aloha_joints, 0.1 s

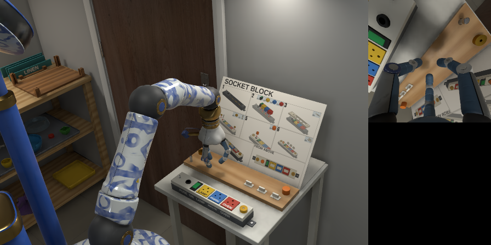R joints -26 34 -1 86 1 60 1, 526 217 69, -1 0 -100, 92 39 -1, 36, tips 0 -26 147, 22 13 147, -23 13 146. Torso joints 495. Base. Camera -102 -731 934, 41 75 -52, 84 -53 -10
[-0.453, 0.596, -0.023, 1.508, 0.014, 1.046, 0.022, 0.25, 0.000, -0.026, 0.147, 0.022, 0.013, 0.147, -0.023, 0.013, 0.146, 0.495, 0.000, 0.000, 0.000]

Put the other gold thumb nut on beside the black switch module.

[-0.443, 0.700, 0.100, 1.342, -0.068, 1.109, -0.352, 0.25, 0.000, -0.026, 0.147, 0.022, 0.013, 0.147, -0.022, 0.012, 0.146, 0.495, 0.000, 0.000, 0.000]
